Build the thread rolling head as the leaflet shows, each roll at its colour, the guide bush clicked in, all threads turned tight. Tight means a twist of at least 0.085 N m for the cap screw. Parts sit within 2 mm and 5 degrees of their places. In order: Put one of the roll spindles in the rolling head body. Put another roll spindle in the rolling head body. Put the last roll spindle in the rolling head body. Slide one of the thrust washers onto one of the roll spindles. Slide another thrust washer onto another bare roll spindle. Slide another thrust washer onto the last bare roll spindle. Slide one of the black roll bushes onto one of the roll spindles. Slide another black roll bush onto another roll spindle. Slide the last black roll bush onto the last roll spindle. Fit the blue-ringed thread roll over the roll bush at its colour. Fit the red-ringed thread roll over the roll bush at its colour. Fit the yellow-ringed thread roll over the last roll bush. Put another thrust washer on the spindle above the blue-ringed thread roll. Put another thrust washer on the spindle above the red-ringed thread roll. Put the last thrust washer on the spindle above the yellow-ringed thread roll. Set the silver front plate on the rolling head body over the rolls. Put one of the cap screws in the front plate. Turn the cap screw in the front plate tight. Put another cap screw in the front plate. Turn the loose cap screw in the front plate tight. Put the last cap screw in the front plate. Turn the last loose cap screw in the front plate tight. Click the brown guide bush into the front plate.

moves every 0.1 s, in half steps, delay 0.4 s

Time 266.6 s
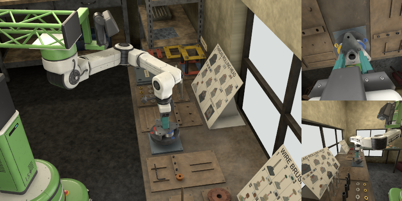C536 R504765564500600500512500401046e457705633

R522552422500482500500e546534435
R519566431500480500500e534542441
R515574446499482499500e522544451
R509576463499484499500e509542466
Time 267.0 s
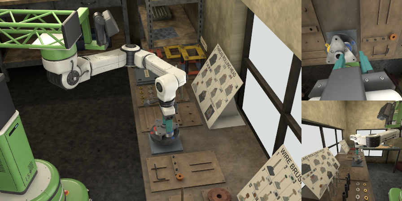C536 R507762551500600500522500403046e467705623

R504564482500488500500
R503544492
R501524499
hold
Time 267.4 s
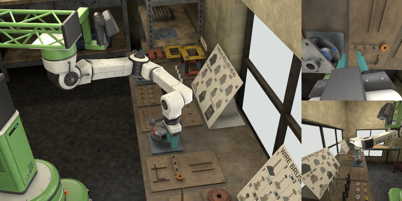C536 R511775537500600500536500407028e475712611

hold
hold
hold
hold
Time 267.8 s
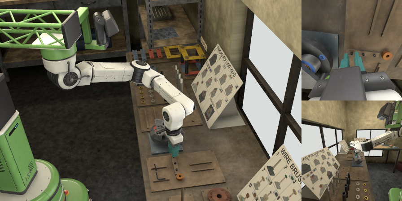C536 R512785534500600501540501409020e475718607

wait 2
R499512499
R499522499
R500524500
R500514500
R500508500
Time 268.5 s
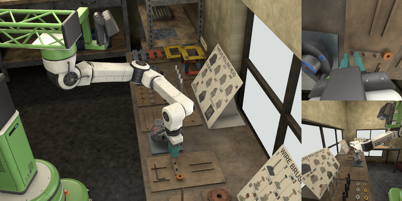C536 R512785534500600500540500409020e475718607

hold
hold
R500498500499500499480
hold
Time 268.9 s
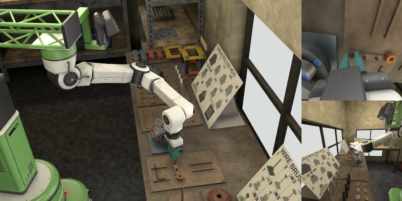C536 R512790534500600500540501409020e475720607

hold
hold
hold
hold
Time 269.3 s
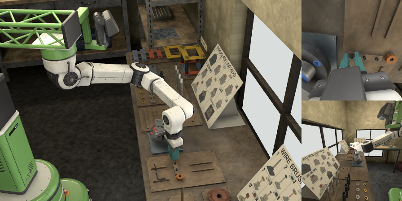C536 R512790534500600500540500409020e474721607

R499498499
R497486500
R499470501
R500442503e508468509
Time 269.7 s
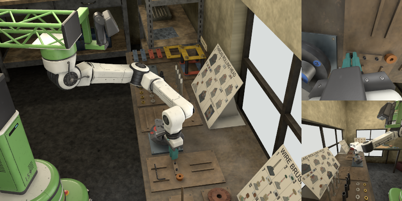C536 R512790534500600500540500409009e474721607

R499422507e510454513
R490410524e500452525
R481416544e484456544
R474428562
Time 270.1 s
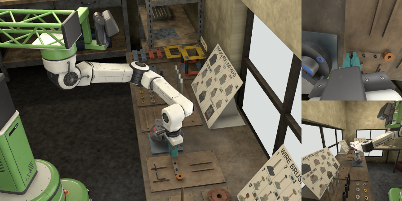C536 R512786534500600500540500408009e474720608

R468440573
R464454583
R464466589
R462480593e427484569
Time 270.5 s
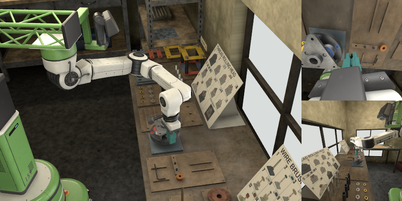C536 R509768540501600500540499408009e474710613

R461492592e422484566
R464506583
R470516572
R480524548
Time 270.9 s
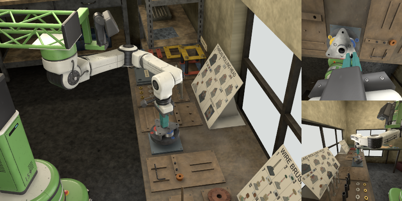C536 R502759558501600500540499408009e463706628

R490522524
R497514506
hold
R500500500
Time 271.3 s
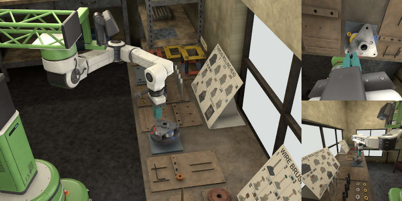C536 R495761574501600500540499409009e447705640

hold
hold
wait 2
R500500500
R500504500
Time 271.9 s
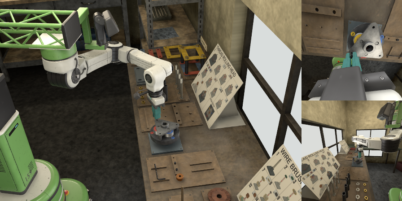C536 R495764576500600500540500408009e443706641

R500508500
R501510499
R500510500
R500510500
R500510500
R500508500
R500504500
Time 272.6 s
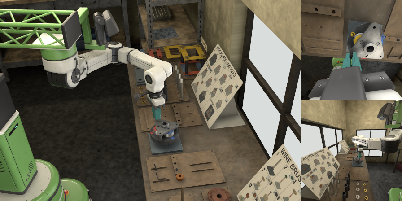C536 R495765576500600500540500409009e443707641

hold
hold
R500502500501544501500
R500502500501588501500e507478501
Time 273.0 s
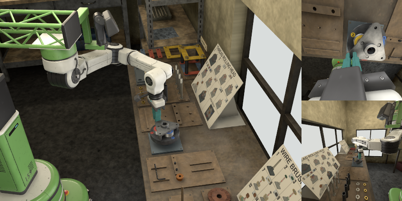C536 R495767576500600500540500409009e443709641

R500502500500610500500
R500502500500604500510
R500502500500568500504e504482501
R500502500500528500500
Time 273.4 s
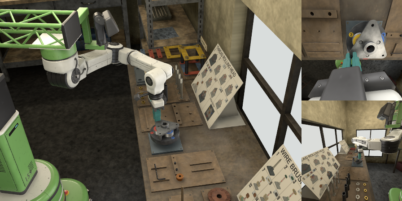C536 R495767576500600500521500402009e443708641

hold
hold
hold
hold
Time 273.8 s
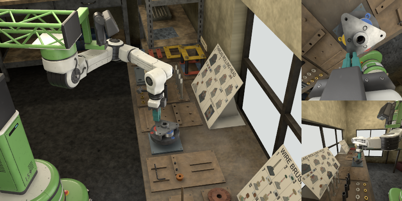C536 R495767576500600500464500407009e444704641

R509502494
R518504490500498500500
R520502500500486500500
R510500516500474500500
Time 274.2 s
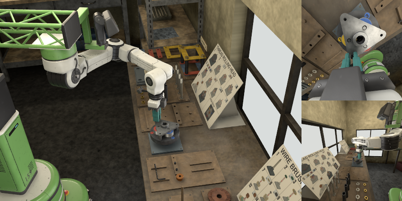C536 R495767576500600500463500407013e444703641

R481500521500478500500
R456500521503486500500
R458500502503482500500
R480500483503472500500
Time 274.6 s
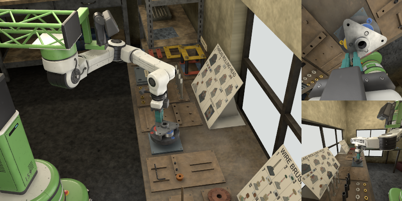C536 R498768575500600500469499405014e447704640

R520500478500478500500
R545498486500490500500e538498479
R540498503500484500500e520494492
R515498521499474499500e491496506
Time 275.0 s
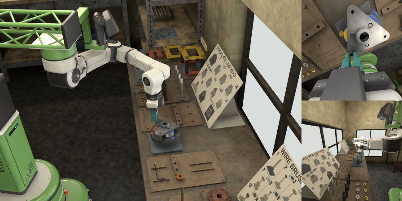C536 R491768576500600500483500401013e441705642

R476500521499480499500
R452500508500490500500
R458500491501482501500
R487500479501472501500
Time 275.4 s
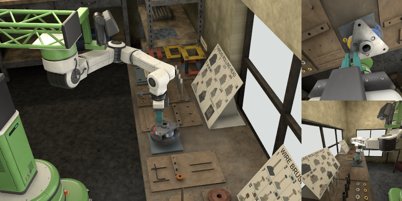C536 R498768576500600501497501400013e447706640

R524500482501480501500
R550500499500490500500
R538498516499484499500
R510498524499474499500
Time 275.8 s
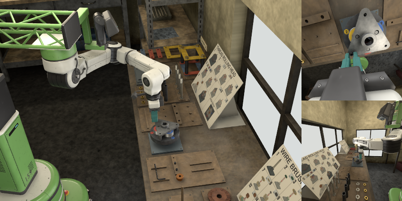C536 R491768576500600500511500401013e442707642

R470498512499480499500e470500515
R451500493500488500500
R462500478501484501500
R495500474501474501500
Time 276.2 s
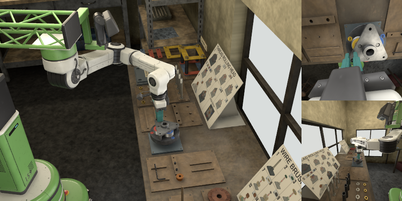C536 R498768577500600500525500403013e445708640

R530500490501478501500
R548500512
R535500524499498499500
R504498524497496497500
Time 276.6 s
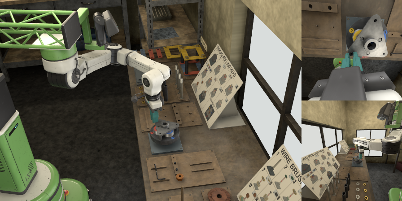C536 R492768575500600500538500407013e442709641

R469498505e472500514
R452500485e482498510
R466500474e504502496
R495500474e523504486
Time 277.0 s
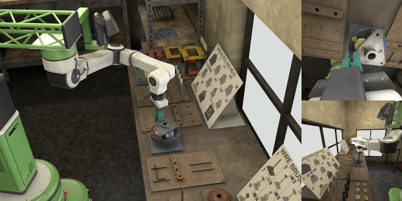C536 R498768578499600500545501411013e445709640

R530500493e526498486
R548500515
R532498524
R504498524
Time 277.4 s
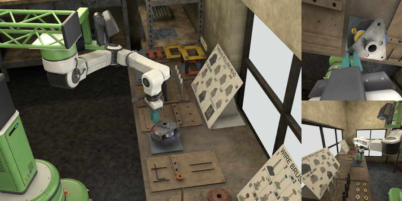C536 R492768574500600500547500412013e442710641

R470498507
R453500484
R465500473
R495500474
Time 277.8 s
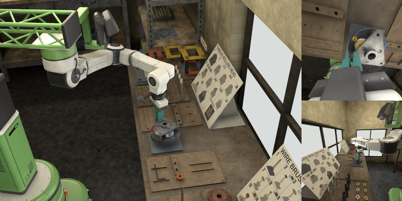C536 R497768578499600500547500412013e444709640

R531500495501500501500
R549500516e518490493
R532500524e500490503
R504498524e482492513
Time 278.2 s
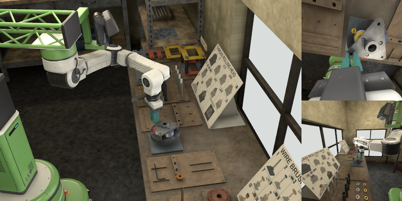C536 R492768574500600500547499412013e442711641

R469498505
R452498485
R463500474
R496500476
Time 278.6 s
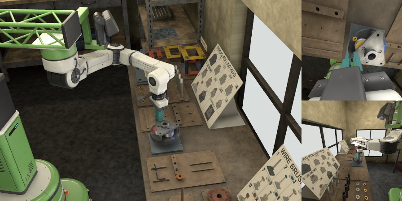C536 R497768578499600500547501412013e445709640

R530500493
R548498515
R532498524
R503498523
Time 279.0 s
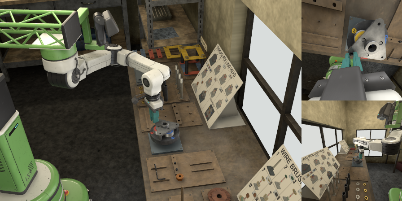C536 R492768574500600500547500412013e442710641

R470500507e474498514
R451500487e480498511
R459500490e487498507
R479500498e494500503
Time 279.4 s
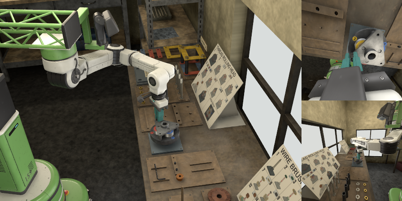C536 R497768578499600500547501412013e444710640

hold
hold
hold
R497500506
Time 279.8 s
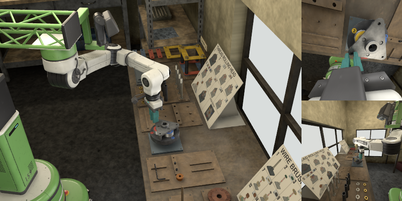C536 R491768575501600499546499411014e441710642

R503500494
R514500486
R534500497
R548500517
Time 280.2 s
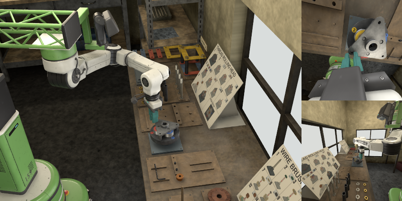C536 R491768575501600499546498411014e441710642

R534498526
R504498524
R470498507
R451500484
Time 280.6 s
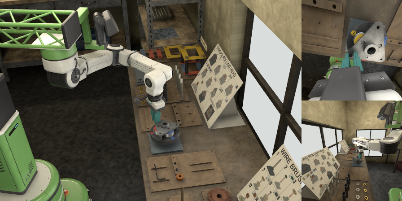C536 R495768576499600501547501412014e444710640

R462500473
R492500474e523496489
R518500487
R530500504
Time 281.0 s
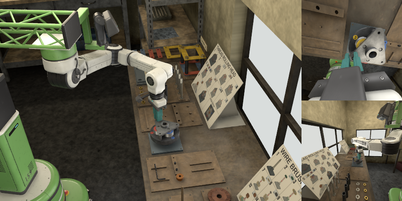C536 R495768577501600499547499412014e442710641

R520500509
R506500509
R499500504
R499502501
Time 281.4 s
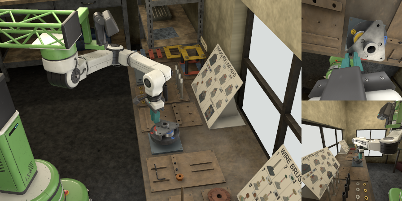C536 R493768575499600501547501412014e444710640

hold
hold
R499502499500500500487
hold
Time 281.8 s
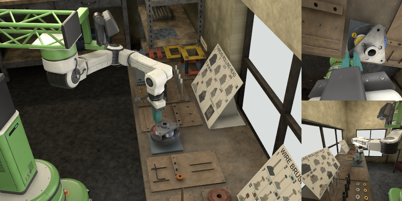C536 R495768576500600500547500412013e444710640

hold
R499502501
hold
hold
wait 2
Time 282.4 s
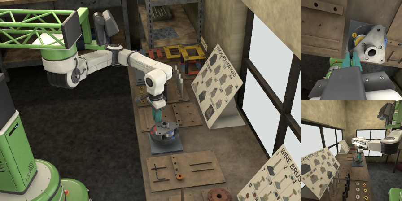C536 R495768576500600500547500412009e443710640

R500502500500514500500
R500502500500528500500
R499502499500534500500
R499502499500534500500
R500502500500534500500
R500502500500534500500e504484501
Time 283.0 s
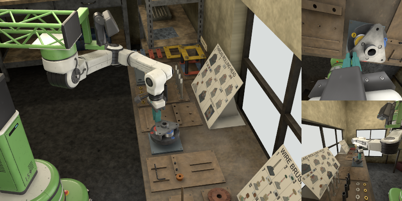C536 R495768576500600500541500409008e443710641

R500502500500534500500
R500502500500532500500
R500502500500522500500
hold
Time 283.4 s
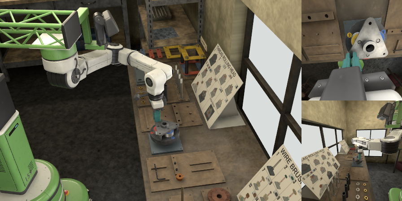C536 R495768576500600500519500402009e443709641

hold
R500500500500510500500
R500500500500520500500
R500500500500524500500
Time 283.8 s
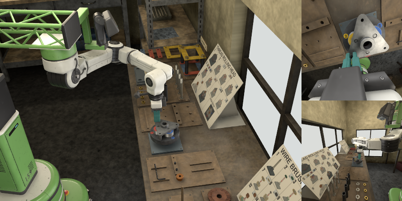C536 R495768576500600500501500400009e444706641

R499500501500522500500
R499500501500516500500
hold
hold
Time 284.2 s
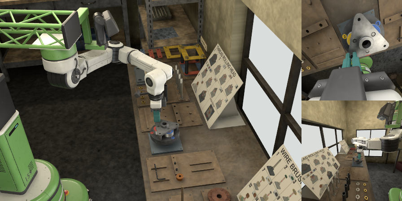C536 R495768576500600500492500400009e444706641

R500500500501508501500
R500500500501518501500
R500500500500524500500
R499500501500522500500
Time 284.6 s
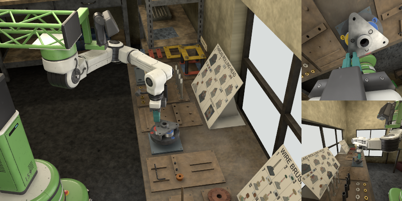C536 R495768576500600500483500401009e444706641

R499500501500514500500
hold
hold
R500500500501510499500
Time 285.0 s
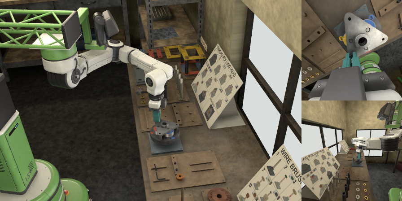C536 R495768576500600500471500404009e444705641

R500500500501518499500
R500500500500522500500
R499500501500522500500
R499500501500514500500
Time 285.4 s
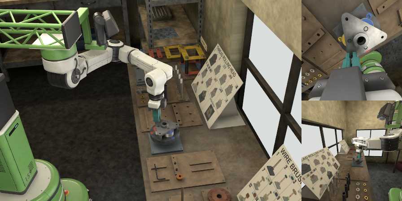C536 R495768576500600500467500406009e444705641

hold
hold
R500500500500510500500e503490500
R500500500500520500500
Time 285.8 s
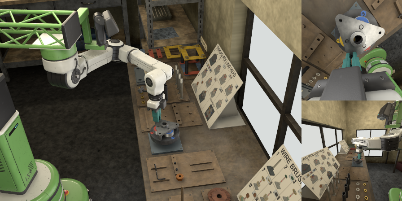C536 R495768576500600500453500412009e444704641

R500500500500524500500
R500500500500522500500
R500500500500514500500
hold
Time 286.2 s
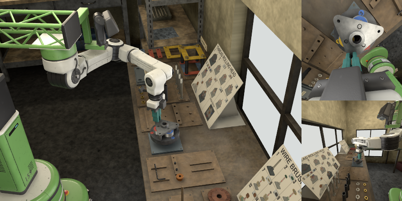C536 R495768576500600500448500415009e444703641

hold
R499500501500510500500
R499500501500518500500
R499500501500524500500
